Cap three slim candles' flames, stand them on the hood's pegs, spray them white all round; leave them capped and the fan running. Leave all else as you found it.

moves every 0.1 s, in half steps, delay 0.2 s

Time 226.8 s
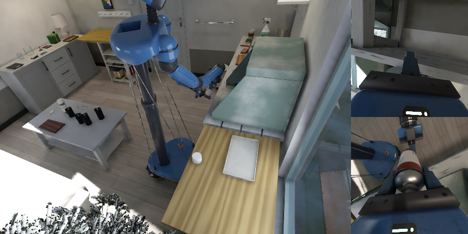C541 R557758642473593523563499577067e519695570 L552799649572533439564500577000e475719645

hold
hold
hold
hold
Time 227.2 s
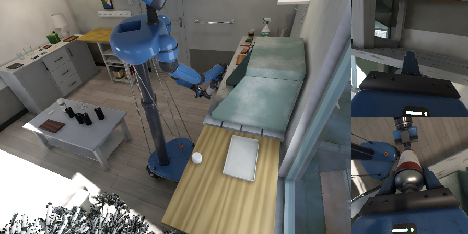C541 R559758644472593524563499578067e521692572 L552799649572533439564500577000e474720645

hold
R498494502
hold
hold
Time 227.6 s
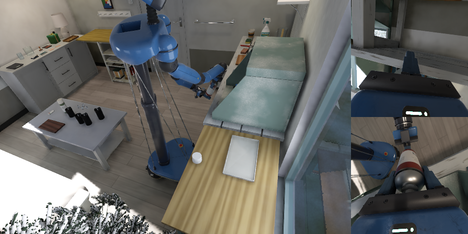C541 R559758644472593524563499578067e521692572 L552799649572533439564500577000e474720645

hold
hold
hold
hold
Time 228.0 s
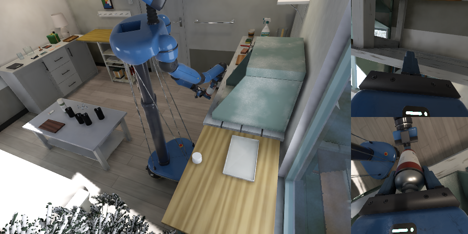C541 R559758644472593524563499578067e521692572 L552799649572533439564500577000e474720645

hold
hold
hold
hold
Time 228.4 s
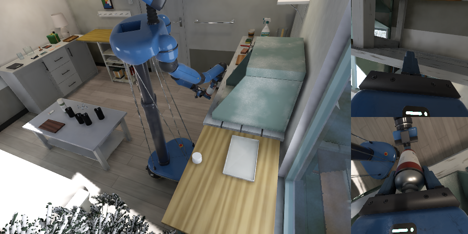C541 R559758644472593524563499578067e521692572 L552799649572533439564500577000e474720645

hold
hold
hold
hold
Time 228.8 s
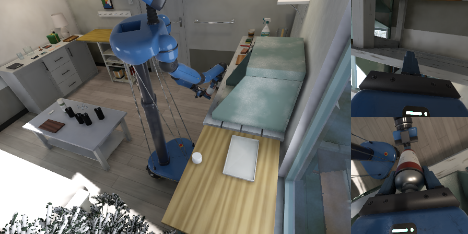C541 R559758644472593524563499578067e521692572 L552799649572533439564500577000e474720645

hold
hold
hold
hold
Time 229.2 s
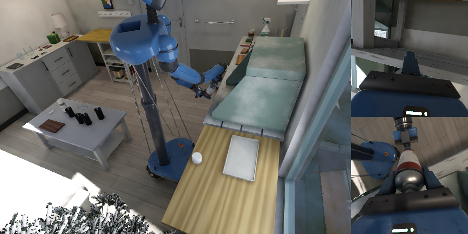C541 R559758644472593524563499578067e521692572 L552799649572533439564500577000e474720645

hold
hold
hold
hold
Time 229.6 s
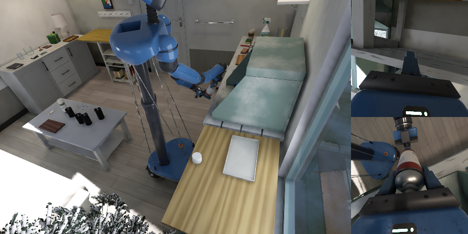C541 R559758644472593524563499578067e521692572 L552799649572533439564500577000e474720645

hold
hold
hold
hold
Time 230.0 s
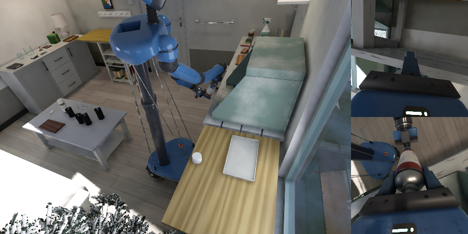C541 R559758644472593524563499578067e521692572 L552799649572533439564500577000e474720645

hold
hold
hold
hold
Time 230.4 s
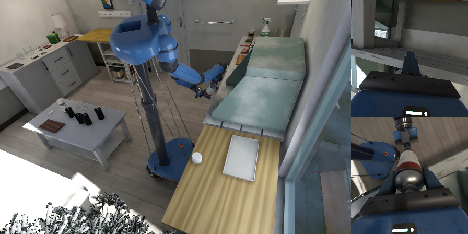C541 R559758644472593524563499578067e521692572 L552799649572533439564500577000e474720645

hold
hold
hold
hold
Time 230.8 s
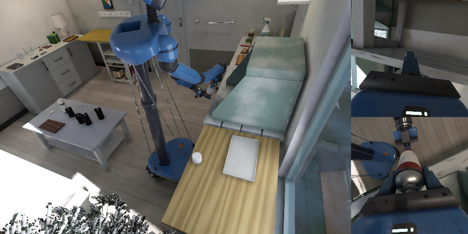C541 R559758644472593524563499578067e521692572 L552799649572533439564500577000e474720645

hold
hold
hold
hold
